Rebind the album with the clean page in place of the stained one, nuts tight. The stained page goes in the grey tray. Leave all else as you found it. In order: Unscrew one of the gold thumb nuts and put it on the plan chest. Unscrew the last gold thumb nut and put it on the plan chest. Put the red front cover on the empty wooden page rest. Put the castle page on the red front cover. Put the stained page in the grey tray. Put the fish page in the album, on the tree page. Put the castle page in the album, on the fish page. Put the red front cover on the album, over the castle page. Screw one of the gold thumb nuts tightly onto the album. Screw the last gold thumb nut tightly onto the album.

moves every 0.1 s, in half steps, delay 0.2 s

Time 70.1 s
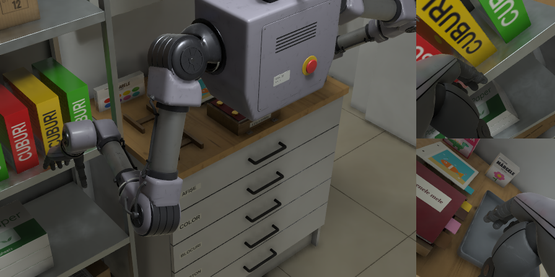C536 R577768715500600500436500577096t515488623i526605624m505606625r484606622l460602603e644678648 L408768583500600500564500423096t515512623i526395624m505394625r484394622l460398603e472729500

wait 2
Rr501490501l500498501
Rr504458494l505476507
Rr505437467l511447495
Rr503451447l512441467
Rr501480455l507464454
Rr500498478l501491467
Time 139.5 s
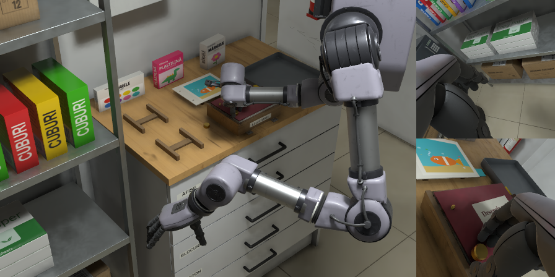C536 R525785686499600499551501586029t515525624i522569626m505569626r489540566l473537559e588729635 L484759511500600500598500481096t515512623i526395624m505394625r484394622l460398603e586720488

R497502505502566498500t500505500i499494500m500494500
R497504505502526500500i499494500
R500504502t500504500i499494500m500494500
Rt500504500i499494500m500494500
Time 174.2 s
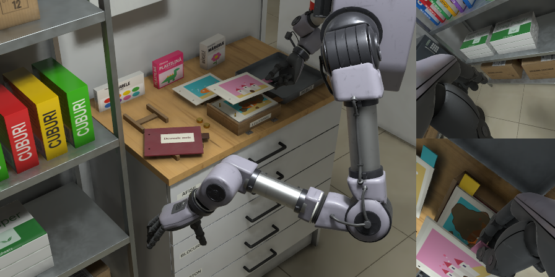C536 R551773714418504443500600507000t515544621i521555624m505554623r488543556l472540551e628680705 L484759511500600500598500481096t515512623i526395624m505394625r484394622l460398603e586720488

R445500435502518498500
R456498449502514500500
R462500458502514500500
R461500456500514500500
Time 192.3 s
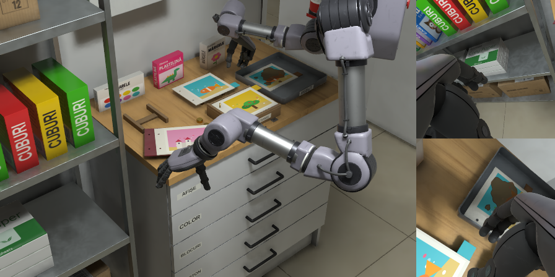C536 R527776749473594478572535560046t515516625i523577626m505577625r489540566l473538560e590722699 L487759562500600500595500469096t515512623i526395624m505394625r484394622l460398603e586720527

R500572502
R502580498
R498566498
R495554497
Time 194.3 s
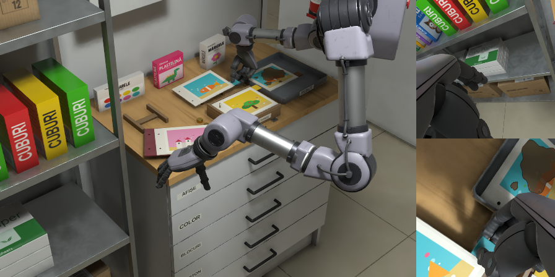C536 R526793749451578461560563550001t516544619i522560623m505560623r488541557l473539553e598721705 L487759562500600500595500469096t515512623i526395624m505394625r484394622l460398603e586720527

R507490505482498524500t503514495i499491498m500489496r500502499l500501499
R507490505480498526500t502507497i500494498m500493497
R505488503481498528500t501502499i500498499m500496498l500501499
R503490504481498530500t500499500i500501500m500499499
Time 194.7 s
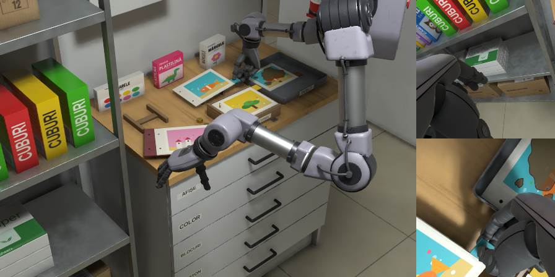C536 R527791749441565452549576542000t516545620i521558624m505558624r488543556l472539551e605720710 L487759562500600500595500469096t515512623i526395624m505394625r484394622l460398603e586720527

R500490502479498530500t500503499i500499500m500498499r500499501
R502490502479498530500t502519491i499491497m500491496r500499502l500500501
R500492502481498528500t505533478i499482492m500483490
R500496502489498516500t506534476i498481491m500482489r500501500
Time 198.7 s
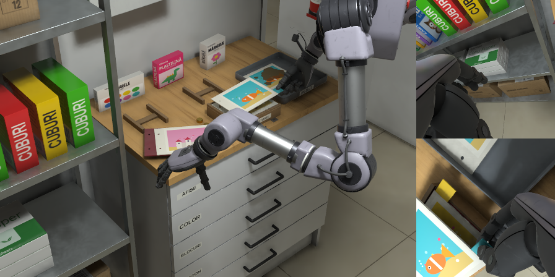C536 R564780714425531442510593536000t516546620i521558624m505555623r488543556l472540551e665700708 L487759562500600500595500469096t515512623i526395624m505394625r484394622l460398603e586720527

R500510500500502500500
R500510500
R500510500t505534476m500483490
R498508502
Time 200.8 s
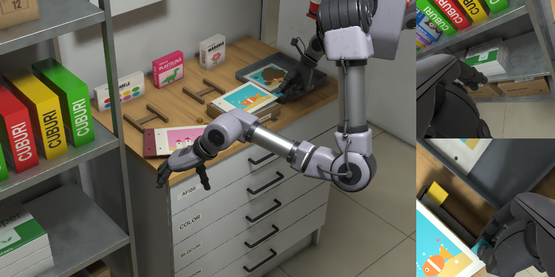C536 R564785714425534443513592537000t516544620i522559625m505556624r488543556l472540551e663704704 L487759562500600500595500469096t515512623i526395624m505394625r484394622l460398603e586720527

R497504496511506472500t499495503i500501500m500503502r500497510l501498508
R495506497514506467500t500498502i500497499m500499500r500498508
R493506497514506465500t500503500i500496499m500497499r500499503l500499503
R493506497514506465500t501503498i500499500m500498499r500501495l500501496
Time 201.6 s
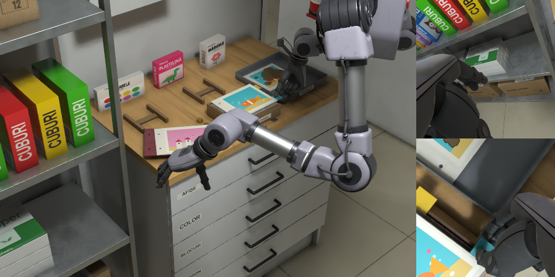C536 R563788713442568455549573548003t516542621i522561625m505558624r488541559l473539553e651718687 L487759562500600500595500469096t515512623i526395624m505394625r484394622l460398603e586720527

R491508496507504480500t500499499i500500499m500500499r500500499
R493506495504502489500t501494500i500503499m500503499
Rt501487503i500504499m500504499r500498504l500499504
Rt500483505i500504500m500505500r500499505
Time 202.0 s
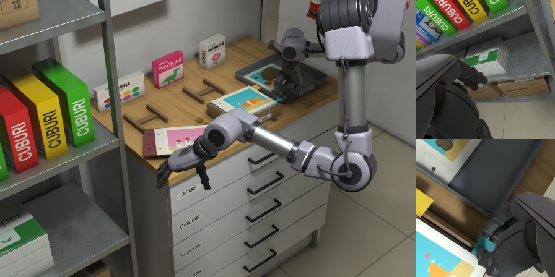C536 R562790713452578461561562550006t515542620i522565625m505562625r488542557l472539551e642723681 L487759562500600500595500469096t515512623i526395624m505394625r484394622l460398603e586720527

Rr500499506l500499505
Rt499496501i500500501m500501501r500499505l500499504
Rl500499503
R512500508t500501500i500498500r500500502l500500502
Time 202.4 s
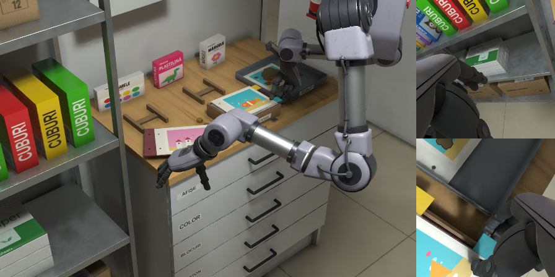C536 R561790713452579461561561550027t515526624i522569625m505567624r489541563l473538556e641724681 L487759562500600500595500469096t515512623i526395624m505394625r484394622l460398603e586720527

R526500522498500500500r500500501
R529494525492500510500l500500501
R522484520484500521500
R517478513478500526500
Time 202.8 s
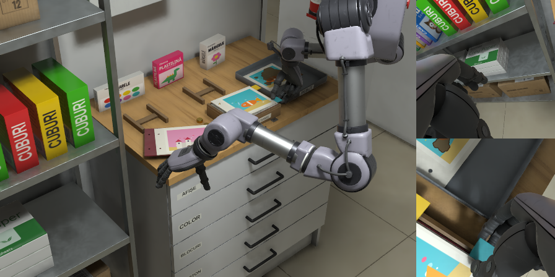C536 R565790715452578460560563549025t515527624i522568625m505567625r489540566l473538559e648720688 L487759562500600500595500469096t515512623i526395624m505394625r484394622l460398603e586720527

R514474510475500529500
R512476510475500529500
R512476510475498529500
R508468509478502526500t500503500i500496500m500497500
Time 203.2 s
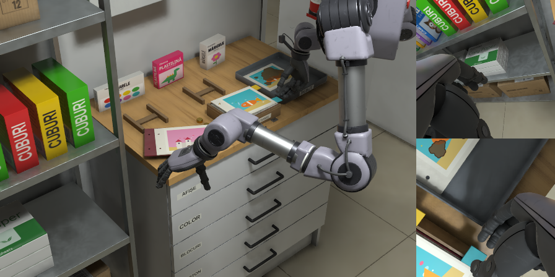C536 R568785718438560449546580538025t515527624i522567625m505567625r489540566l473537560e660705707 L487759562500600500595500469096t515512623i526395624m505394625r484394622l460398603e586720527

R501458506482506522500t500507498i500497499m500497499l500500499
R482466493490514510500t500499500i500500501m500500501l500501500
R460482481499526496500t500501500i500499500m500499500l500500501
R444494474504534489500t501510498i500495499m500495499r500500499l500500499
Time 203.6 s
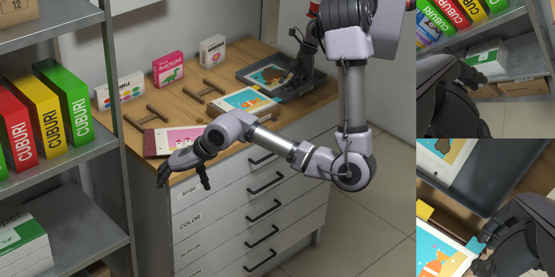C536 R568778719429542444533591526020t515530624i522565625m505565625r489540566l473537559e664692720 L487759562500600500595500469096t515512623i526395624m505394625r484394622l460398603e586720527

R443496476504534487500t500498501i500499500m500499500r500500499l500499500
R443498476504534487500t500498501i500500501m500500501r500500501
R443500476506534487500m500502501r500500501l500500501
R443502476506534487500
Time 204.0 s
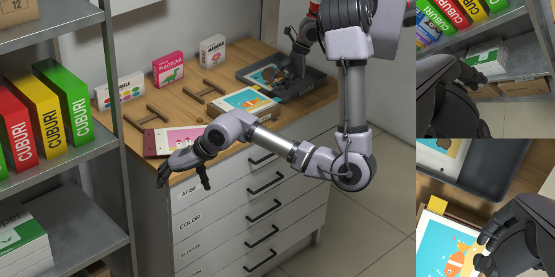C536 R558775715421547461543588518012t516535623i522562625m505562624r489540565l473537559e661706705 L487759562500600500595500469096t515512623i526395624m505394625r484394622l460398603e586720527

R441502476506534487500i500500499
R441500476506534487500m500499500
R442500474506534487500
R458500481504526489500
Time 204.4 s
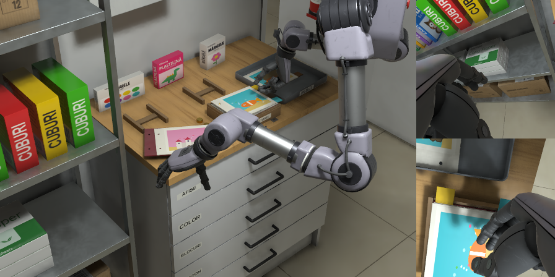C536 R546776711419556484555583509018t515530624i522563626m505564626r489540566l473537560e644723681 L487759562500600500595500469096t515512623i526395624m505394625r484394622l460398603e586720527

hold
hold
R502502500
R498502498
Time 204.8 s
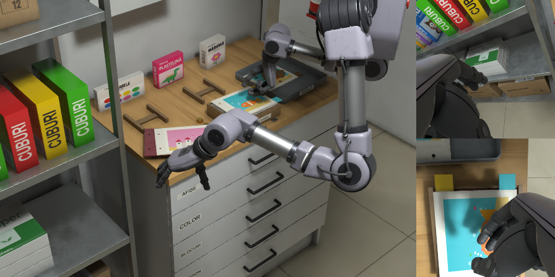C536 R537776708421562499562579500018t515530624i522564625m505563625r489540566l473537560e628727666 L487759562500600500595500469096t515512623i526395624m505394625r484394622l460398603e586720527

R480506490501494494500
R453512474501488486500
R434514463501484482500
R434516463502484479500
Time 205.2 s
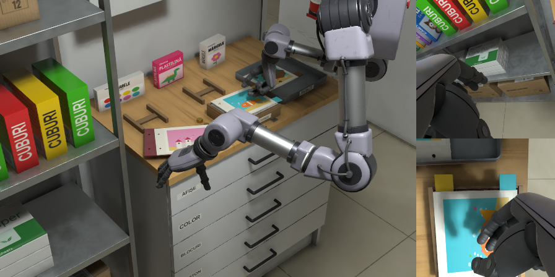C536 R534777707424564497564576503018t515530624i522564625m505563625r489540566l473537560e620728663 L487759562500600500595500469096t515512623i526395624m505394625r484394622l460398603e586720527

R450520471503488483500
R473524485501494492500
R493522493499496496500
R500512500
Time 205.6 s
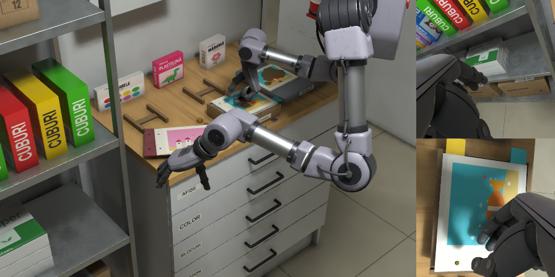C536 R522781699433574491573568510018t515530624i522564625m505563625r489540566l473537560e604728658 L487759562500600500595500469096t515512623i526395624m505394625r484394622l460398603e586720527

R500508498m500501500
R500508498
R500508498m500504501
R500510498m500506502
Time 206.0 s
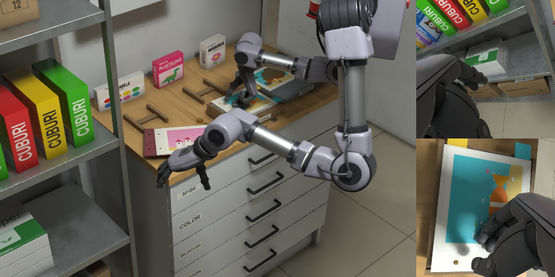C536 R522784699434575490574567511016t515530624i522564625m505559624r489540566l473537560e604728658 L487759562500600500595500469096t515512623i526395624m505394625r484394622l460398603e586720527

R498512498
R497514496i500500501m500509503
R497514496i500501501m500510504
Ri500502501m500512504
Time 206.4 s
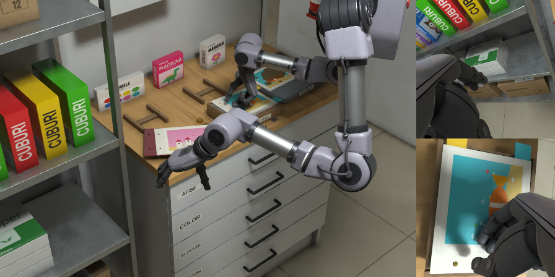C536 R522784699435575490574566511014t515530624i522562624m505557623r489540566l473537560e604728658 L487759562500600500595500469096t515512623i526395624m505394625r484394622l460398603e586720527

R498498498i500503501m500513505
R502474500499502504500i500504501m500515505
R523466512500508510500i500502500m500513504
R550472529499514518500i500500499m500501500
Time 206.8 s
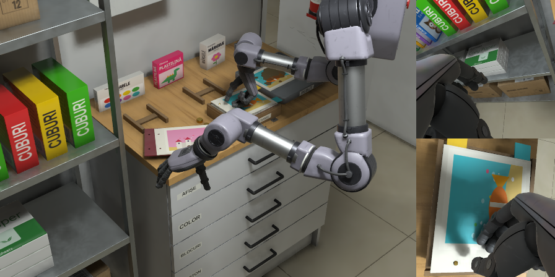C536 R522783699434575490574566511018t515530624i522563626m505563625r489540566l473537560e604728658 L487759562500600500595500469096t515512623i526395624m505394625r484394622l460398603e586720527

R567482541498516523500i500499500m500494498
R571484542498518523500m500493498
R550488527499512516500m500495499
R520494510
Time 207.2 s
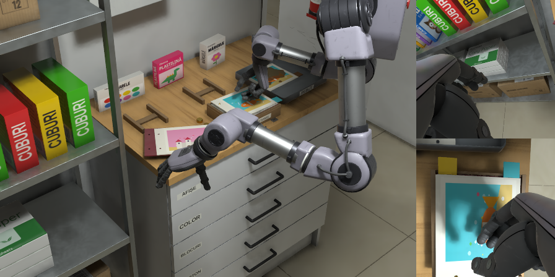C536 R535776707423564498564577502019t515530624i522564626m505566626r489540566l473537560e624728664 L487759562500600500595500469096t515512623i526395624m505394625r484394622l460398603e586720527

hold
R498500500
hold
hold
R471508485500494490500
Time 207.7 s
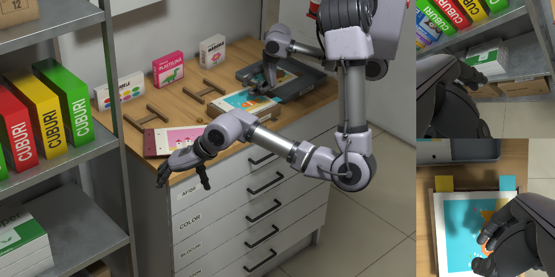C536 R537776708421562499562579501018t515530624i522563626m505563626r489540566l473537560e628727666 L487759562500600500595500469096t515512623i526395624m505394625r484394622l460398603e586720527

R441514468502486479500
R423516459502484475500
R432518464502484475500
R455522476503488481500
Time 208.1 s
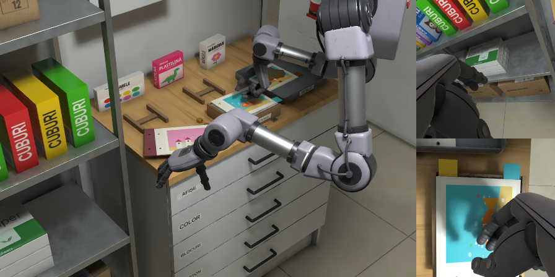C536 R527779702430571494570571506018t515530624i522563626m505563626r489540566l473537560e612729660 L487759562500600500595500469096t515512623i526395624m505394625r484394622l460398603e586720527

R477524486
R497518494
R504510499500500500500
R506506499
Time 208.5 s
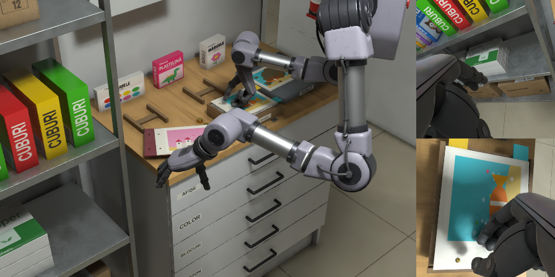C536 R521783699436576491576564511018t515530624i522563626m505563626r489540566l473537560e602728658 L487759562500600500595500469096t515512623i526395624m505394625r484394622l460398603e586720527

R508504497m500502500
R508504497
R506504499
R506504499
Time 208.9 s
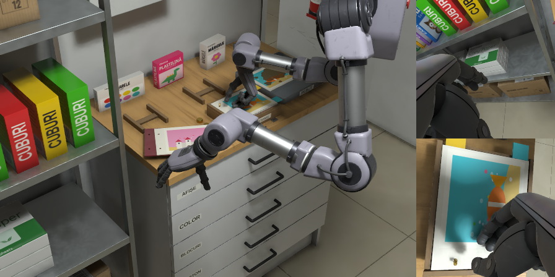C536 R523784698436577491576564511018t515530624i522563626m505563625r489540566l473537560e603728657 L487759562500600500595500469096t515512623i526395624m505394625r484394622l460398603e586720527

R506504499
R502506500
hold
R504482501
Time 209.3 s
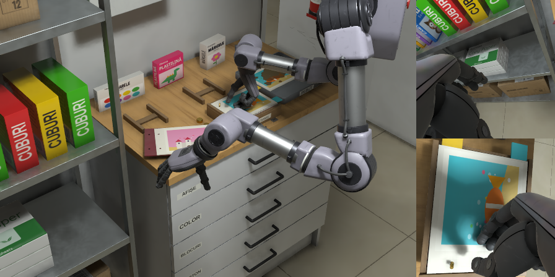C536 R524785698436576491576564511018t515530624i522563626m505563625r489540566l473537560e604728657 L487759562500600500595500469096t515512623i526395624m505394625r484394622l460398603e586720527

R512460508499504504500m500501501
R531462523498510513500
R551478535498514521500
R562486539499516527500
